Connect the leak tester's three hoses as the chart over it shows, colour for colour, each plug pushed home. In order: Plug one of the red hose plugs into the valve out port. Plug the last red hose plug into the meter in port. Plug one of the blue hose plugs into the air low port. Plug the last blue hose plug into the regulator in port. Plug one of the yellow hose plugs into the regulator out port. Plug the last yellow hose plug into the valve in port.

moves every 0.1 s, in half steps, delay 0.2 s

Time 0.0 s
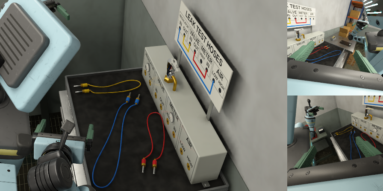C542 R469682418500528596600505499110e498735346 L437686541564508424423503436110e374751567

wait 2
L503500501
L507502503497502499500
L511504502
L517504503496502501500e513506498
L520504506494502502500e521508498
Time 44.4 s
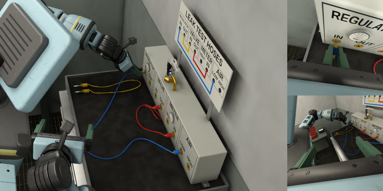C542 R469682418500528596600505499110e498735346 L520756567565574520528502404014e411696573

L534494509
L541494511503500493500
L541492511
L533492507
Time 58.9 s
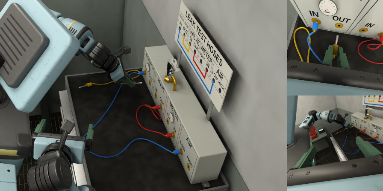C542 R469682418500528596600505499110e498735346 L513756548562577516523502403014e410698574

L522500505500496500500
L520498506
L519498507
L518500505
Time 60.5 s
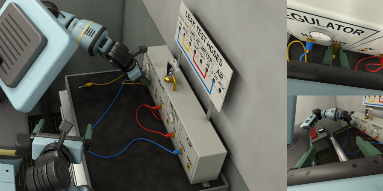C542 R469681418500528596600505499110e498735346 L528757551559579518528501404014e424696568

L531492511
hold
L528494510
L513496506503500493500
L498500501
L497500499502500496500
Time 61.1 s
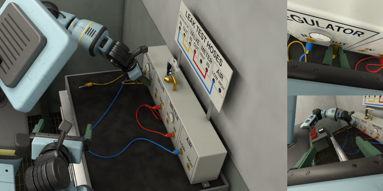C542 R468681418500528596600505499110e498735346 L528757551559579518528501404014e425697568

L497500499
hold
hold
L499500498500500500517
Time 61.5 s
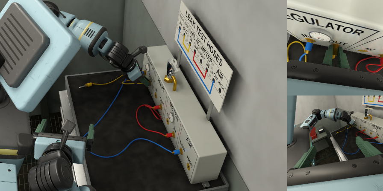C542 R470682418500528596600505499110e498735346 L528757551560578519528502404014e424697569

hold
hold
hold
L501500502
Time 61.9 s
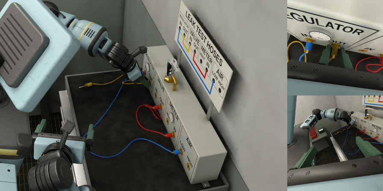C542 R469682418500528596600505499110e498735346 L527757551560578519528502404031e424697569

hold
hold
hold
L492490496500504500500
L484480494500510500500
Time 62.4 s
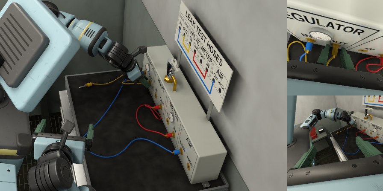C542 R469682418500528596600505499110e498735346 L527757551560578519528502404031e424697569

L476468489501518497500e466488513
L468462485501526497500e453484516
L462462486500532500500
L460468490500536500500
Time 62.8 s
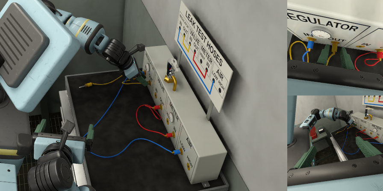C542 R469682418500528596600505499110e498735346 L524753550562577514520502402031e419695570

L462474496500536500500
L462484501500536500500
L466492499499538498500
L467496500499538498500
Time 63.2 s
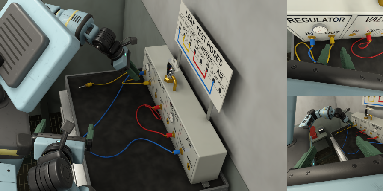C542 R469682418500528596600505499110e498735346 L516746548563577498495502400031e408695574

L469498504500536500500
L471500503500536500500
L471502503502538499500
L472498504502538499500
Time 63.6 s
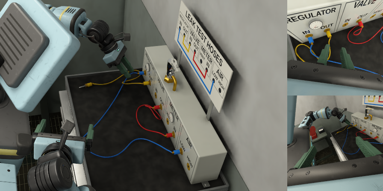C542 R469682418500528596600505499110e498735346 L508744548561577480468501405031e399699577

L472500504500538500500
L472500504500536500500
L473500506500536500500
L474500505500538500500
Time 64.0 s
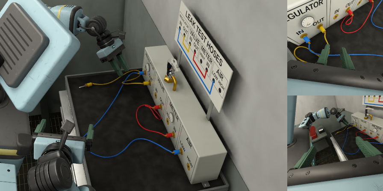C542 R469682418500528596600505499110e498735346 L502744549553577464442501418031e395702578

L476502506500538500500e504498499
L476500506502538499500
L476500506502536499500
L477502505500536500500
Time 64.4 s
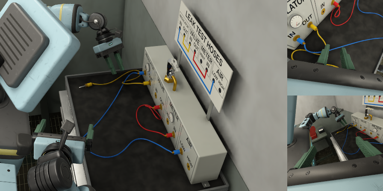C542 R469682418500528596600505499110e498735346 L496744551541576450422501437031e396703578

L477504505500538500500
L477504505500538500500
L477506508500536500500
L477508508500536500500
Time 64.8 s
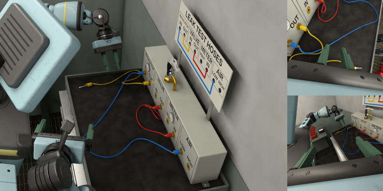C542 R469682418500528596600505499110e498735346 L491744552528576442409501458031e399703577

L477510508500536500500
L478510507501536502500
L478514510501538502500
L478514510500538500500e531496492
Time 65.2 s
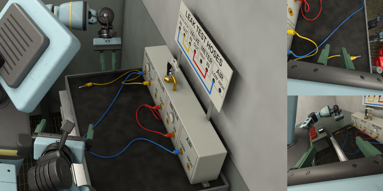C542 R469682418500528596600505499110e498735346 L486746554509576435401501488031e404704576

L479514509500536500500
L481514510500536500500
L481520510501536502500
L482518512503536501500
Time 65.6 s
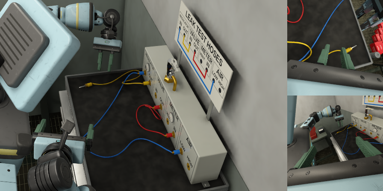C542 R469681418500528596600505499110e498735346 L481748556492576435401501513031e411704575

L482518512502538499500
L482518512500538500500
L484516513501534502500
L488516510501530502500
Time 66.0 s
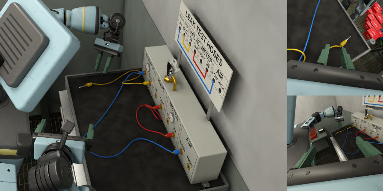C542 R469682418500528596600505499110e498735346 L477753559472576441410501544031e417705573

L491514508500524500500
L493510507500516500500
L496504505500508500500
hold
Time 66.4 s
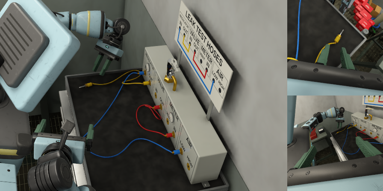C542 R469682418500528596600505499110e498735346 L474756561459576449422500563031e421707571

hold
L495504492500508500500
L489508483500516500500
L482512476501524502500e498494501
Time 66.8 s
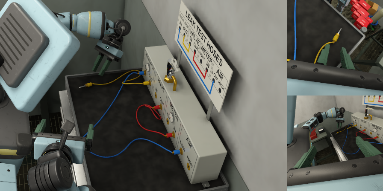C542 R469682418500528596600505499110e498735346 L473756562457575450425500566031e422707571

L479516471503530501500
L479518471500530500500
L482516476500526500500
L483518482500516500500
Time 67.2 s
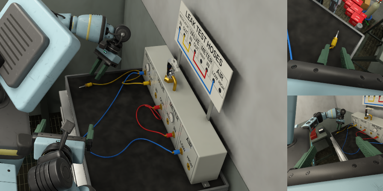C542 R469682418500528596600505499110e498735346 L470759558450575457435500576031e421706571

L487520487500508500500
L490522492
L491520494
L495514496
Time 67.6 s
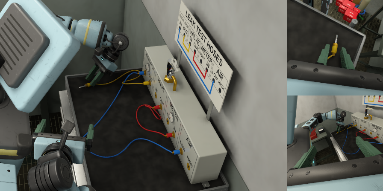C542 R469682418500528596600505499110e498735346 L466763553444576466448500585031e420708571

hold
hold
L500502500500500500469
hold
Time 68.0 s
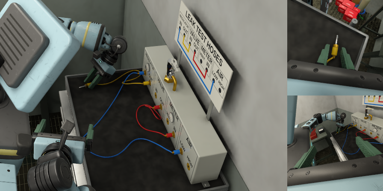C542 R469682418500528596600505499110e498735346 L465766552444576466448499586031e420709572

hold
hold
hold
hold
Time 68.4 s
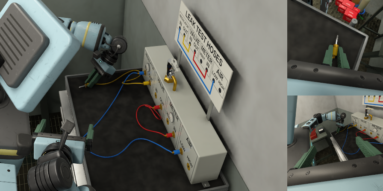C542 R469682418500528596600505499110e498735346 L465766552444576467448499586014e420709572

L501494497500496500500
L501484497500490500500
L503472498499480498500
L504466495499474498500
L506468491498468501500
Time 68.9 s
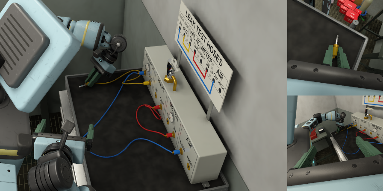C542 R469682418500528596600505499110e498735346 L465764552446576464444499583014e419708572

L507476486498464501500
L510480479500462500500e472490509
L511482473500462500500e474486508
L514484470499464498500e474494508
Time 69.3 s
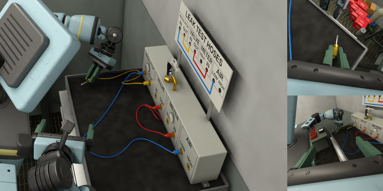C542 R469682418500528596600505499110e498735346 L466758549457576451425500566014e414707574

L515488468499464498500
L517490467500462500500
L515490468498462501500
L516490470497462499500
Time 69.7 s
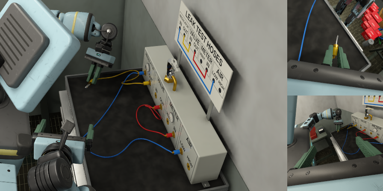C542 R469682418500528596600505499110e498735346 L469754542472576441410500543014e408705576

L517492472499464498500
L519494471500464500500
L524494470500462500500
L525494472500462500500
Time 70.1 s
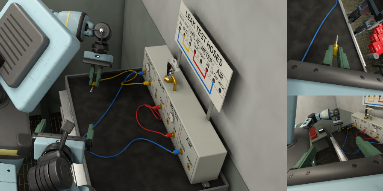C542 R469682418500528596600505499110e498735346 L473753536490576436401501516014e402706577

L525494472500464500500
L526494471500464500500e482494502
L527496472499462498500e488490500
L527498475499462498500
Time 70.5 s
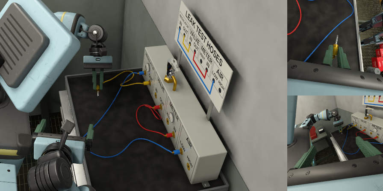C542 R469682418500528596600505499110e498735346 L478752529508576436401500488014e397706578

L527498480500464500500
L527498482500464500500
L528498484500462500500
L527498487500462500500
